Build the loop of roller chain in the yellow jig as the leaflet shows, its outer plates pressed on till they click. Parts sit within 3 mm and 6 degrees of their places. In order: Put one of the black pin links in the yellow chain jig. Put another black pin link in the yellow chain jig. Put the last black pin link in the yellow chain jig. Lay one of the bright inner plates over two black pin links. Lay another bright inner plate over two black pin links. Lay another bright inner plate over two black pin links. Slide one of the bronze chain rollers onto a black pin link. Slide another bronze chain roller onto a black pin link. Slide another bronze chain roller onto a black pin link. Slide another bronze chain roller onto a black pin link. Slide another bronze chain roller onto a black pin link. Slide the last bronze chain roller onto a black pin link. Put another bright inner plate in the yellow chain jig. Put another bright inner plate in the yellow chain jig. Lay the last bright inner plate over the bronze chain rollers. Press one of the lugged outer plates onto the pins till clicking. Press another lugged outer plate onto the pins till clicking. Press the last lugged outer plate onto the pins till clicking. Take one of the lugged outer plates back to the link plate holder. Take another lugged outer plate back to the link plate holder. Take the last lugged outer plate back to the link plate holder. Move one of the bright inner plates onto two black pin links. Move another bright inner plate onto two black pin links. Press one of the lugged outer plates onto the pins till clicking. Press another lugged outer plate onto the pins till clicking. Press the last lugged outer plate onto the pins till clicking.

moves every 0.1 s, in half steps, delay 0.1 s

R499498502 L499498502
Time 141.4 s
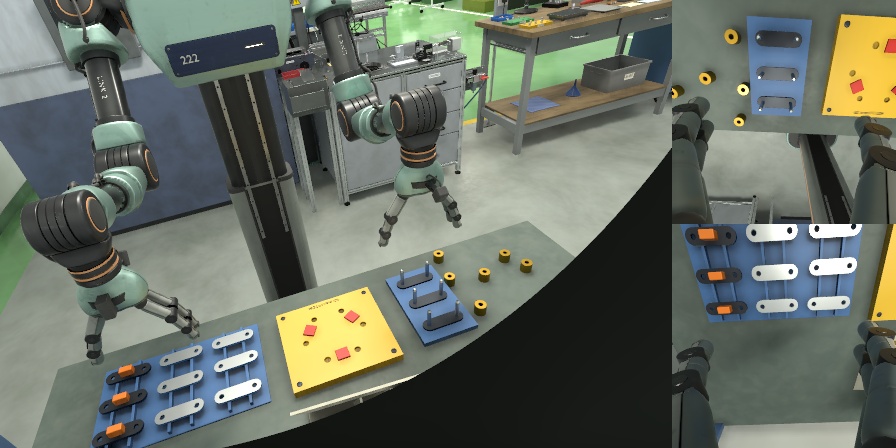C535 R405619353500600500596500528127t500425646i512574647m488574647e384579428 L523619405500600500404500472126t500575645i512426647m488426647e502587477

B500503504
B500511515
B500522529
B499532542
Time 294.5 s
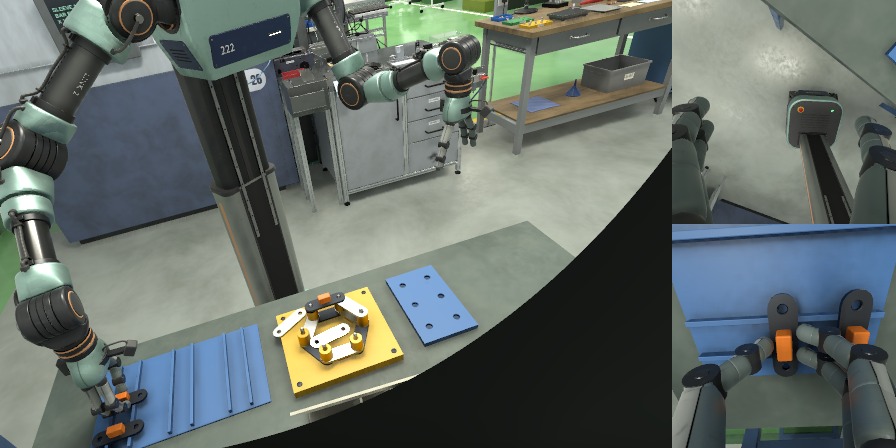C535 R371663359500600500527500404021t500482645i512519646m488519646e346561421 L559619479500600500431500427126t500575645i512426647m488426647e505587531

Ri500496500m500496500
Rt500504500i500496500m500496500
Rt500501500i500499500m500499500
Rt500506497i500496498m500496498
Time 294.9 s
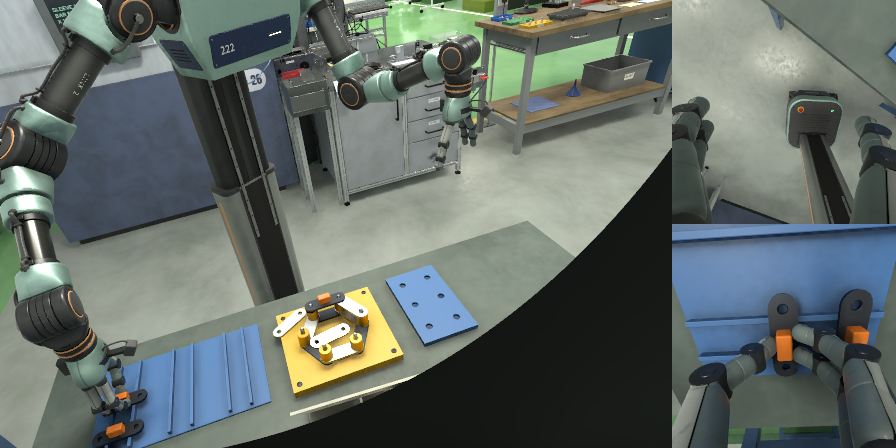C535 R371663359500600500527500404013t500486646i512515647m488515647e346561421 L559619479500600500431500427126t500575645i512426647m488426647e505587531

Rt500512495i500492497m500492497
Rt500515493i500489495m500489495
R499490504t500513494i500488495m500488495
R499478504t500513494m500487495
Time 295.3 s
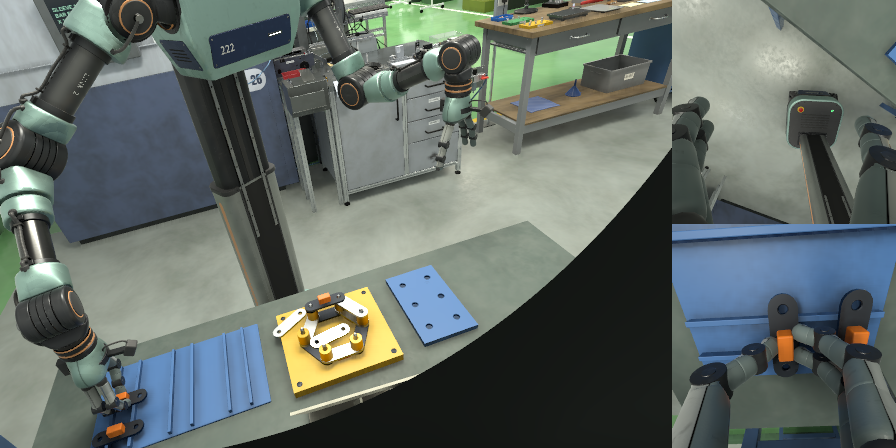C535 R371663359500600500527500404011t500488645i512515647m488515647e346561421 L559619479500600500431500427126t500575645i512426647m488426647e505587531

R514466504500502500500
R538458508500506500500m500489496
R569462515500516500500
R595472522500528500500
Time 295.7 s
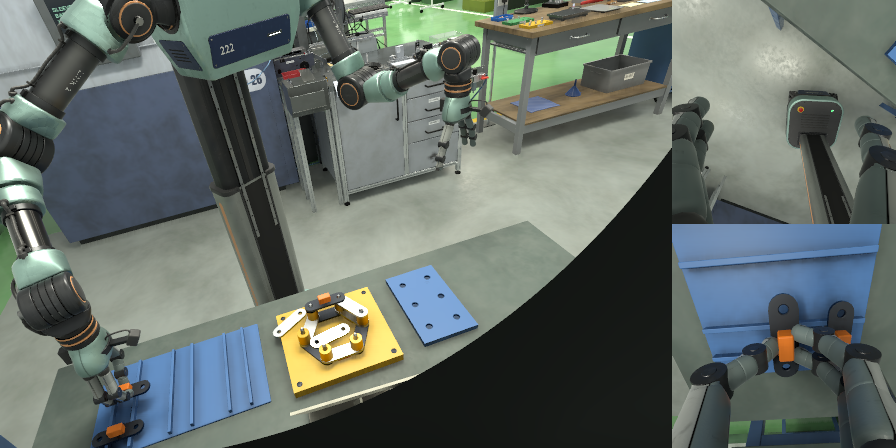C535 R375657360500600500525500403009t500488645i512514646m488514646e343556420 L559619479500600500431500427126t500575645i512426647m488426647e505587531

R613478525500538500500
R623482524500542500500
R620484525500542500500
R618484525500542500500
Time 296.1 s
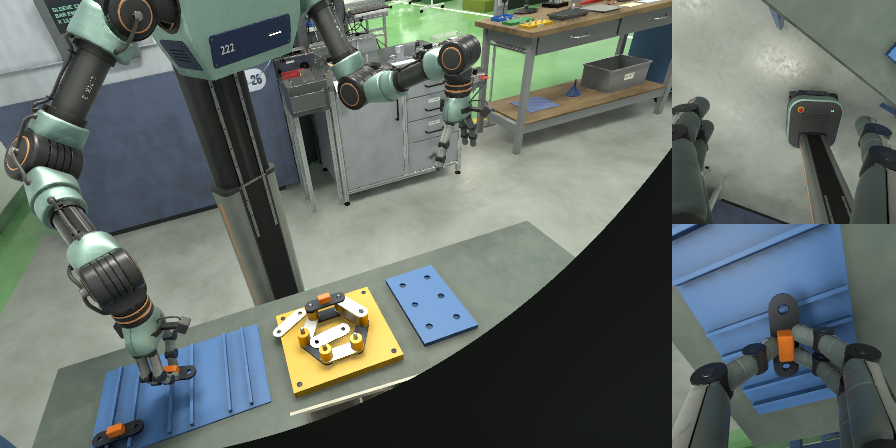C535 R398652364500600500499500400009t500488645i512514646m488514646e351566422 L559619479500600500431500427126t500575645i512426647m488426647e505587531

R622484526500542500500
R618484525500540500500
R622482526500542500500
R620484525500542500500
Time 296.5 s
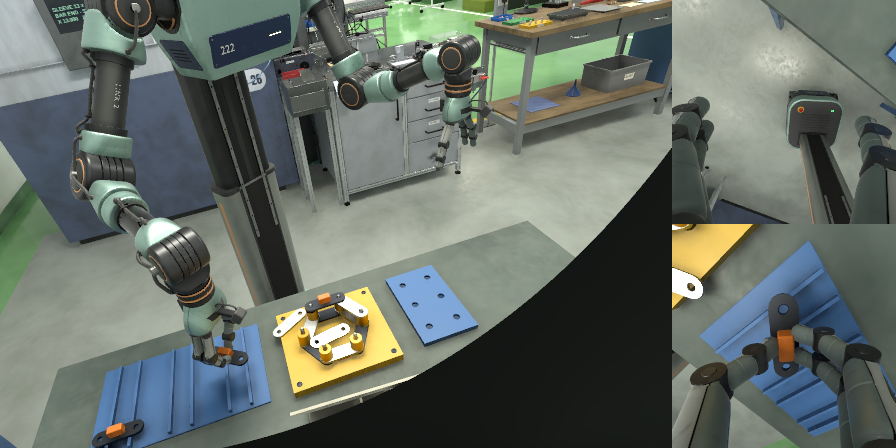C535 R428649370500600500464500407009t500488645i512514646m488514646e371580427 L559619479500600500431500427126t500575645i512426647m488426647e505587531

R616484524498540499500
R612486524498538499500
R598488522500534500500
R577492518500526500500
